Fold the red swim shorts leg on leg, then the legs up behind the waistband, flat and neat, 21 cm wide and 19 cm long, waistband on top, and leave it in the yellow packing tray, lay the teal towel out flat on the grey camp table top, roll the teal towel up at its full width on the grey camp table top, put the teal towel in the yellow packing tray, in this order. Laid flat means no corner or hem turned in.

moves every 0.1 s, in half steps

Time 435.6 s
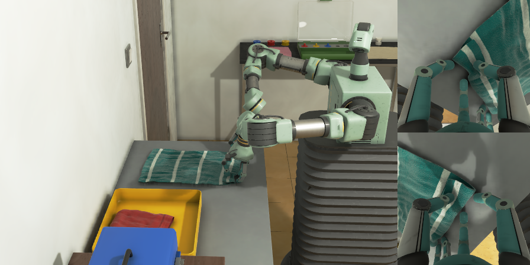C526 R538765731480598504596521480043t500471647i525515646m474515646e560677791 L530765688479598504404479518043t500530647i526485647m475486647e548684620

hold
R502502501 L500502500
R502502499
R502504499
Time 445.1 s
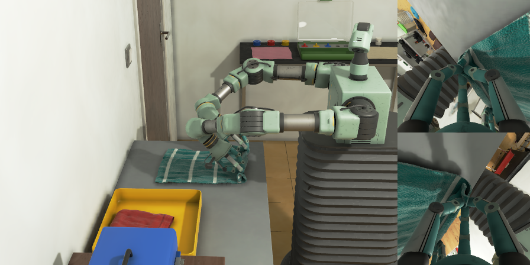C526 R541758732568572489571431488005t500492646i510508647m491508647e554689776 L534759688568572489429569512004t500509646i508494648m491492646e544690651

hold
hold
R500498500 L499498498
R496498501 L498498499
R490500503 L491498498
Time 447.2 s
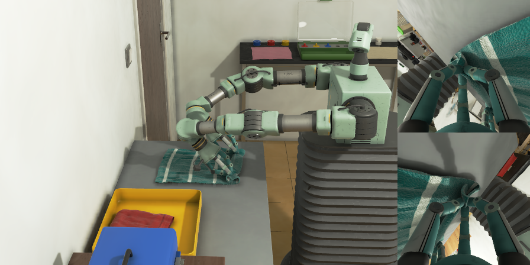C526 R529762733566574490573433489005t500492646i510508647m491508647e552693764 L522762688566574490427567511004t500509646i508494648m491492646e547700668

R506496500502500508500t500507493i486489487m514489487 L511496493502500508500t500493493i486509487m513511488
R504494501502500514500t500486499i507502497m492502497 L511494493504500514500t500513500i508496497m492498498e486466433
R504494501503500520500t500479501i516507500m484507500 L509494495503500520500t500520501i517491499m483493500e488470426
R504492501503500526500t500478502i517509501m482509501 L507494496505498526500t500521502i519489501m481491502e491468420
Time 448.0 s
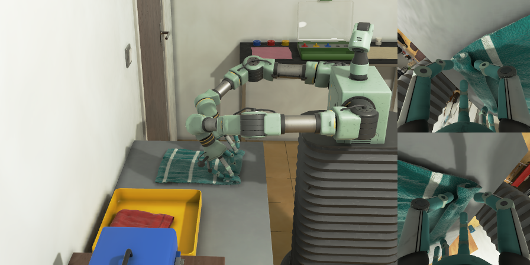C526 R529762733547588493587452487045t500469647i526515646m474515646e555685778 L522762687547588493413548513045t500531647i526485647m473484647e544689644

R500496500504500530500 L502496499506500529500
R502496499505500528500t500501500 L502496499506500529500
R502496499503500528500 L500498500505500528500m501500500
R502498499503500528500 L500498500503500528500
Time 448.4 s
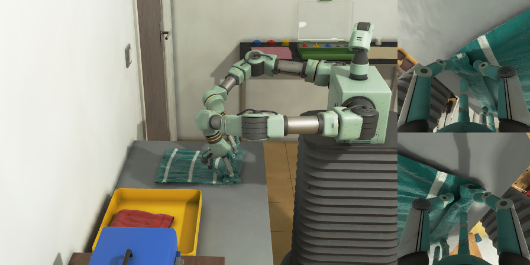C526 R528762733531595496594469486044t500470647i526515646m474515646e557682783 L522762688531595495406531515044t500530646i526485647m474485647e544686635

R502498499504500530500 L502498499503500528500
R502498499504500530500 L502498499503500528500
R502498499503500528500 L502498499505500528500
R504498499503502526500 L502498499505500528500
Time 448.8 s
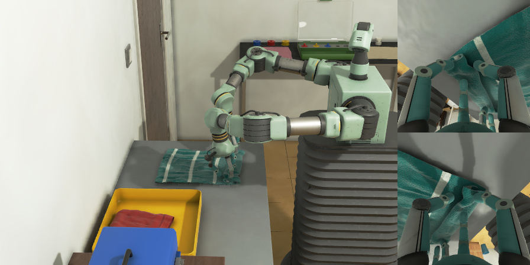C526 R528762734514599498598486485043t500470647i526515646m474515646e559679788 L521762688514599498402514515043t500530646i526485647m474485647e545685629

R504500499504500524500 L502498499505500526500
R504498499503500520500 L504498499503500520500
R502498499502500514500 L504498499502500514500
L502498501
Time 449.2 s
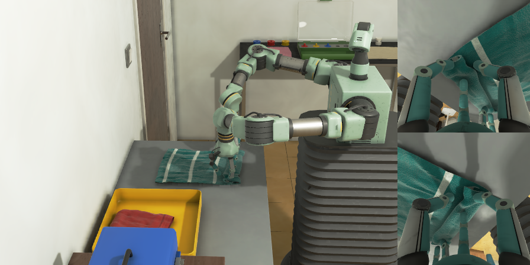C526 R528762733501600500599499485043t500470647i526515646m474515646e560677790 L521762688501600500401501515043t500530646i526485647m474485647e546684625

R502498501501500504500
hold
R502498499
R502498499
R502496499t500503500i497498500m503498500 L504496499t500497500i497502500m503502500
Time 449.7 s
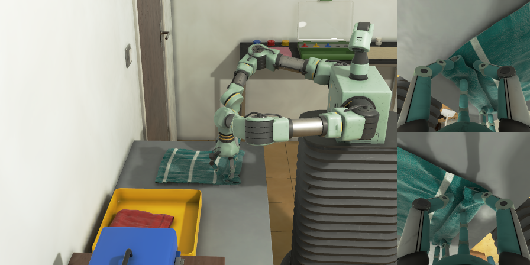C526 R527762734499600500599501485043t500470647i526515646m474515646e560677790 L521762688500600500401500515043t500530646i526485647m474485647e546684625

R504492499501500502500t500505498i494496498m506497498 L504492499501500504500t500495499i493504498m507504498
R504486501502500506500t500503500i498498500m502499500 L504484499502500506500t500497500i497501500m502501500
R506480500501500512500t500506498i493496498m506496498e504478501 L504478501501500512500t500495498i493504497m507504497
R510476499502500516500t500511496i487493494m513492494e504478501 L507476502502500516500t500500501i501499501m498499501
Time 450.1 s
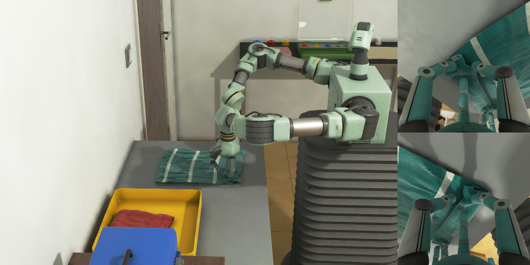C526 R527761734496600501599504485034t500475646i522512646m478513646e561675791 L521761688497600501401497515033t500526646i521488646m479488646e547683623

R515480496503500520500t500499501i501501501m499500501e504480501 L511482503502500522500t500501501i502499501
R519484495504500524500t500495502e505482505 L518486504505500526500
R524490496503500528500m492505504 L523490502503500528500
R528492495504500530500 L529492500503500528500
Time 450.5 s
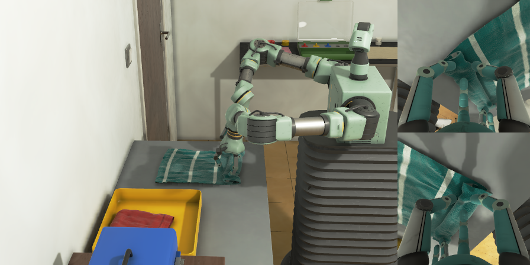C526 R530758733483598503597518485034t500475646i521512646m478512646e562671792 L523758688482598503403482515036t500526647i523487647m477487647e548681620

R536494494503500528500 L535492501503500528500
R540494493503500528500 L540494502505500528500
R541494491503500526500 L544496501505500526500
R541496491504500524500 L544496501504500524500
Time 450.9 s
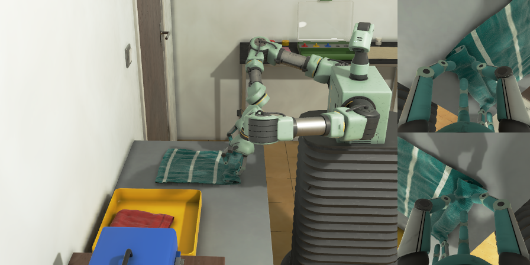C526 R535757732468595505593532486036t500474646i522513647m477513646e562669791 L528757689468594505407467514037t500526647i523487647m477487647e549680618

R535498491503500520500 L538498502503500520500
R526498495502500514500 L529498500502500514500
R516498498 L517498502
hold
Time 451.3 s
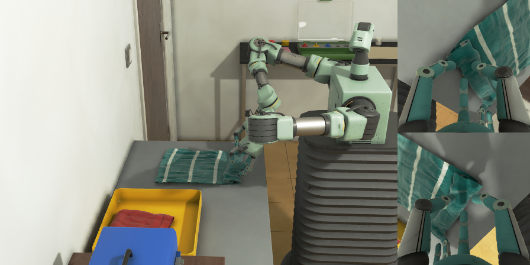C526 R540757731457590506589543486036t500474646i522513647m477513646e560669787 L533757689457590507411457514037t500526647i523487647m477487647e548680620

L504498501
hold
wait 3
L500498500
hold
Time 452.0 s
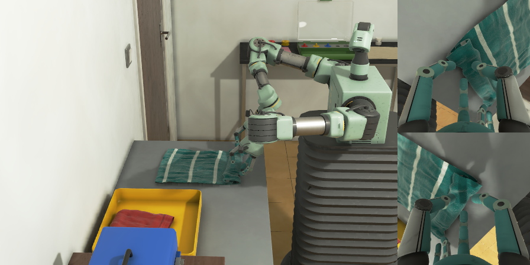C526 R540757731457590506589543486036t500474646i522513647m477513646e560669787 L534757689457590507411456514037t500526647i523487647m477487647e548680620

hold
hold
R500500500t500496500i504502500m496502500 L500500500499500498500t500504500i503498500m497498500
R499504498501500496500t500495500i505503500m495503500 L501504502499500496500t500505500i505497500m495497500
R498510499500500492500 L499508502500500492500i504498500m496498500
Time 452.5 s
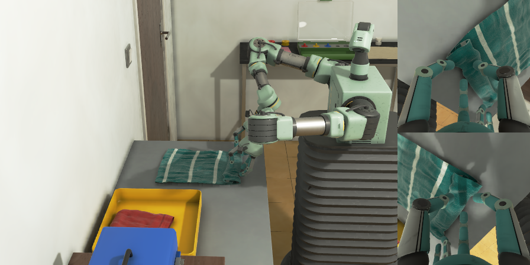C526 R540758731458591507590542486044t500470647i526515647m474515647e560669787 L533758689458591506410458514044t500530647i526485647m474485647e548681620

R495514497498500486500 L497512503499500488500
R495516497498500484500t500499500 L496516501498500484500t500501500
R496518499497500482500 L496518501497500482500
R498520499498500484500 L498520501498500484500
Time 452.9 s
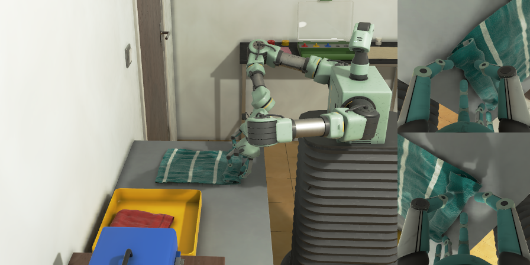C526 R539761730467594505593533486047t500469647i527516647m472516647e560672788 L533761689467594505407467514047t500531647i527484647m473484647e548683620

R500520500498500484500e498514501 L500520500498500484500
R500518500498500486500e498512499 L502520499498500486500
R502518499499500488500 L502516501499500488500
R502514499498500492500 L500512500498500492500
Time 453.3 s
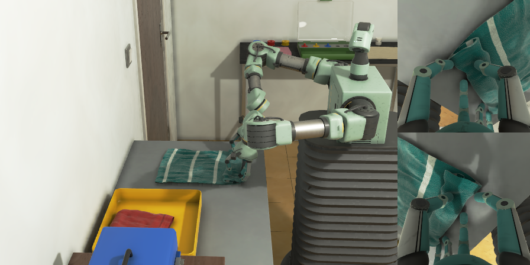C526 R539765730476597505596525486047t500468647i527516647m472516647e560674789 L533765689475597504404475515047t500532647i527484647m473484647e548686620

R502510499498500494500 L502510499498500494500
hold
R502500501
hold
Li501498500
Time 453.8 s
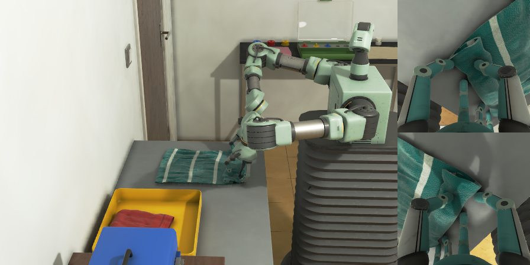C526 R539766730477597504596523485047t500468647i527516647m472516646e560675789 L533766689477597503404477515046t500532647i527485646m473484647e548686620

hold
Rt500504500i496498500m503498500 Lt500495500i497501501m504502500
R498498501499500498500t500505500i496497500m504498500 L498498501499500498500t500494500i496501501
R496498501t500505500i496497500m504498500 L496498501m505503500
R494496502499500496500t500505500i496497500m504498500 L492498502499500496500t500494500i495502500m505503500
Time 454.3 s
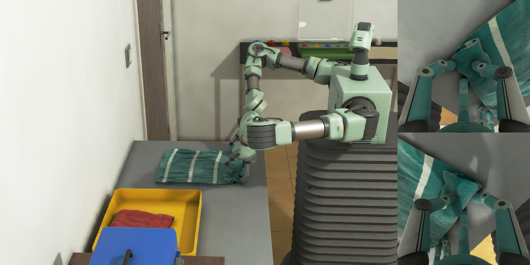C526 R538766730478598504596522485038t500473647i523513647m476514646e560675789 L532766689478598503404478515037t500526647i523487647m477487647e547686620

R494496502t500505500i496498500m504498500 L492498502t500494500i495502500m505503500
R494496502t500505500i496498500m504498500 L492496502t500494500i495502500m505503500
R492496500499500498500t500505500i495498500m504498500 L494496502501500498500t500494500i496502500m505503500
R492494502500500492500t500505500i496497500m504497500 L492494502500500492500t500494500i496503500m505503500
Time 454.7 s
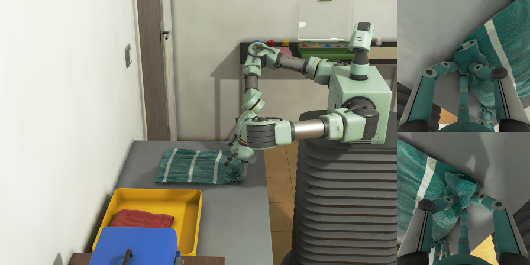C526 R537766731480598503597520485028t500479647i519511647m480512647e560675790 L531766689480598503403480515025t500519647i518489647m483490647e547686621

R492492502498500486500t500505500i496497500m504497500 L492492502498500486500t500494500i496503500m505503500
R492492502497502480500t500505500i496497500m504497500 L490492503497500480500t500494500i496503500m505503500
R492492500496500478500t500506500i495497500m504497500 L490492503496500478500t500494500i495503500m505503500
R490492503496500478500t500506500i495497500m505497500 L492492500496500478500t500493499i495503499m505503499
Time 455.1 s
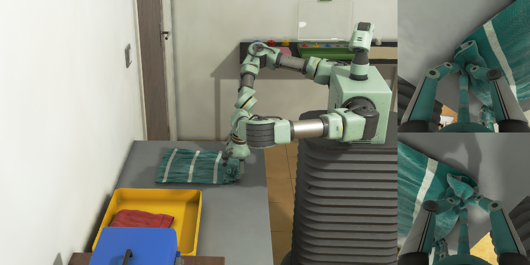C526 R535765731491600502598509485018t500484647i514508647m484509647e560676790 L529765690492600501402491515014t500513648i514492647m487492647e547686622

R490492501496500478500t500506500i495497500m505497500 L492492502497500480500t500493499i495503499m506503499
R492494502497500480500t500506499i494497499m505497499 L492494502497500480500t500493499i494503499m506504499
R492494500497500480500t500507499i494497499m506497499 L490494503499500480500t500494499
R492496502497500480500t500507499i494496499m506496499 L492494500498500478500t500497499i495504499
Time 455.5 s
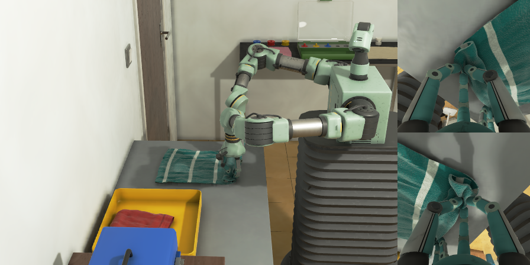C526 R534764731504600500599496485011t500489648i511507648m487508648e560677790 L528764690504600499401504515009t500509648i512492648m488493649e546686625

R494496502496500478500t500502499i493496499 L494494502498500478500t500498499i494505499m503502498
R496496501496500478500i497497498m504496499 L496496501496500478500i493505499
R498494501496500478500t500514493i483489489m517490490 L498496501497500480500t500492496i491506495m511506494
R498496501499500480500t500526485i471482476m529483478 L498496501497500480500t500481489i478513484m525514484
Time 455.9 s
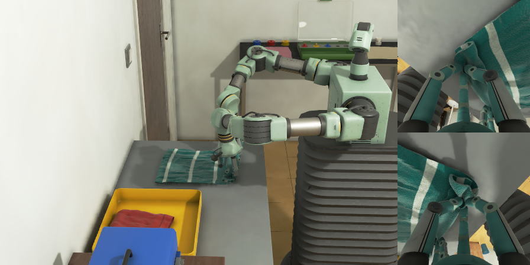C526 R533763731517598497597482485006t500490647i509507648m489507648e559678788 L527764690517598497403517515007t500509648i510493649m489493648e545686629

R500496500499500480500t500533478i463478465m536479466 L500494500497500480500t500471481i467519471m535521471
R500496500498500478500m535479467 L498496501496500478500t500469478i464521466m538522465
R498496501496500478500t500529479i465477466 L500496500496500478500
R498496501496500478500 L500496500496500478500i466522467
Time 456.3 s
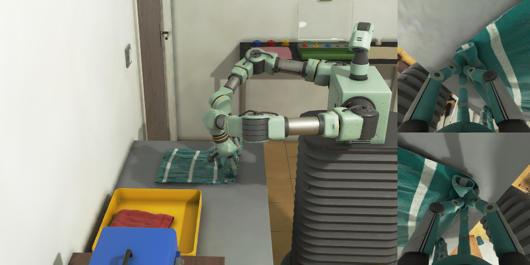C526 R533763731530595496594470485004t500492646i508507647m490507647e557680785 L527763690530595495406531514004t500507647i508493647m491493648e545687634

R498496501497500480500 L500494500497500480500
hold
R502496499498500494500
hold
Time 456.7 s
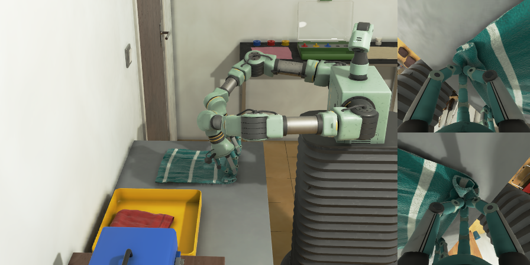C526 R533763731537593495592462486004t500492646i508507647m490507647e556682782 L527763690537593494408538514004t500507646i508493647m491493648e544687638

L502498499500500500500
hold
L502498499
hold
R502494499499500498500 L502494499499500498500
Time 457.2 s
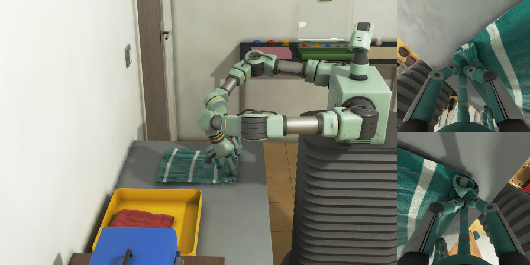C526 R533763731537593494592462486004t500492646i508507647m490507647e556682782 L527763690537593494408538514004t500507646i508493647m491493648e544687638

R502490499 L501488498
R501484502498500494500 L498484499498500494500
R497480503498500492500 L495480497500500492500
R493480504499500490500 L491480498499500490500
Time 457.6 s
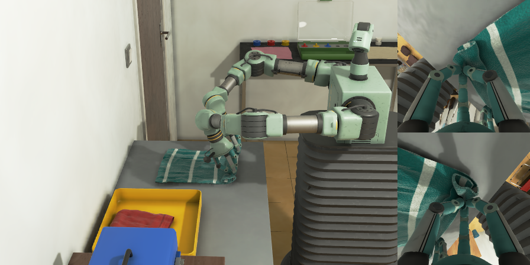C526 R533761731539592494591460486004t500492646i508507647m490507647e556681782 L526761690539592494409540514004t500507646i508493647m491493648e544687640

R490482503499500490500 L489482499499500490500
R486486504499500490500 L485486500497500490500
R482490503499500490500 L483490498497500490500
R478494504499500490500 L480492501497500490500
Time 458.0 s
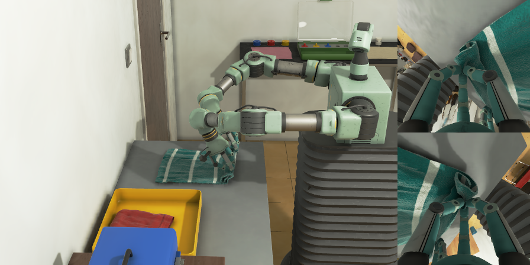C526 R530758732546589493588454486004t500492646i508507647m490507647e555682778 L523758690546589493412546513004t500507646i508493647m491493648e544686645

R478494502500500492500 L477494500499500490500
R478496502499500496500 L478496502499500496500
R480498501500500500500 L480498501
R482502501501500504500 L484500500501500504500
